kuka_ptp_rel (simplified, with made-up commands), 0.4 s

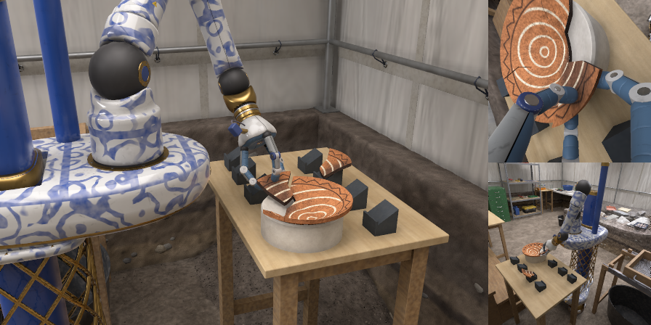R joints -57 42 -28 135 -49 29 -26, 373 -5 96, 18 -65 -74, -22 70 -68, 31, tips 0 2 141, 29 19 147, -29 19 146. Torso joints 575. Base. Camera 23 -925 529, 27 89 -37, 96 -29 -1

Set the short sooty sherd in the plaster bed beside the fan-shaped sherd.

PTP_REL {A1 0.63, A2 2.34, A3 -0.19, A4 -0.93, A5 -0.62, A6 -1.61, A7 0.78}
